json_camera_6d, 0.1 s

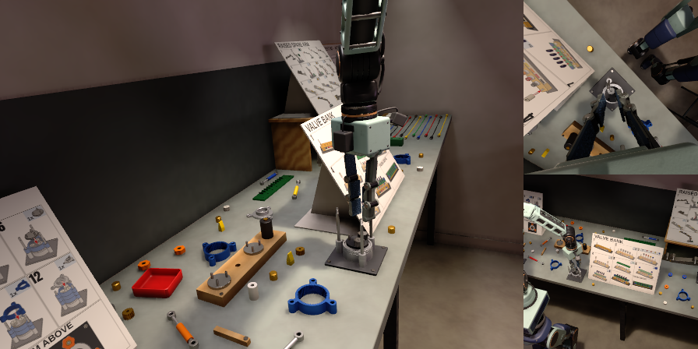R 201 66 691, 12 94 32, 49 22 -84, 25. Base. Camera 411, -12 -94 -31
{"arm": {"position": [0.201, 0.066, 0.691], "rotation": [0.865, -0.253, 0.432, 0.487, 0.223, -0.845], "gripper": 0.025}, "base": [0.000, 0.000, 0.000]}

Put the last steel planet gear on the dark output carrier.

{"arm": {"position": [0.190, 0.032, 0.678], "rotation": [0.847, -0.268, 0.459, 0.517, 0.217, -0.828], "gripper": 0.029}, "base": [0.000, 0.000, 0.000]}
